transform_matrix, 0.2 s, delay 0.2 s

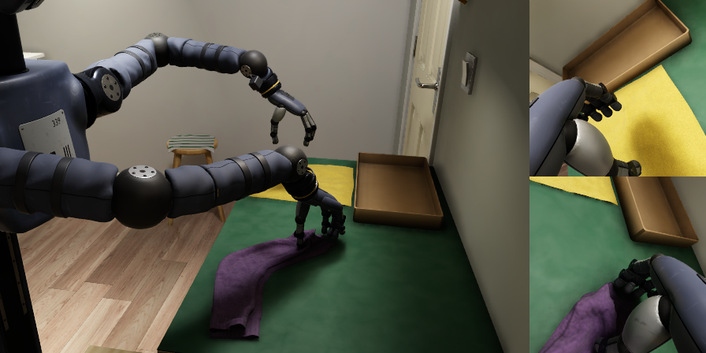R 596 209 823, -1 -3 -100, 55 83 -3, 68, tips 15 5 124, 21 88 125, 4 88 125, -12 89 122, -28 91 109. L 479 487 942, 0 0 -100, -99 -16 0, 67, tips 15 -6 124, 21 -87 125, 4 -87 125, -13 -88 121, -28 -90 109. Base. Camera 738 -728 1360, -24 89 -39, 96 27 1
right matrix: -0.832 0.555 -0.015 0.596 0.555 0.832 -0.029 0.209 -0.004 -0.032 -0.999 0.823; gripper: 0.068; thumb: 0.015 0.005 0.124; index: 0.021 0.088 0.125; middle: 0.004 0.088 0.125; ring: -0.012 0.089 0.122; little: -0.028 0.091 0.109
left matrix: 0.165 -0.986 0.001 0.479 -0.986 -0.165 -0.003 0.487 0.003 0.000 -1.000 0.942; gripper: 0.067; thumb: 0.015 -0.006 0.124; index: 0.021 -0.087 0.125; middle: 0.004 -0.087 0.125; ring: -0.013 -0.088 0.121; little: -0.028 -0.090 0.109
base: 0.000 0.000 0.000

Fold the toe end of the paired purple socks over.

right matrix: -0.832 0.554 -0.014 0.597 0.555 0.832 -0.028 0.209 -0.004 -0.032 -0.999 0.812; little: -0.028 0.090 0.109
left matrix: 0.165 -0.986 0.000 0.480 -0.986 -0.165 -0.002 0.487 0.002 0.000 -1.000 0.942; gripper: 0.066
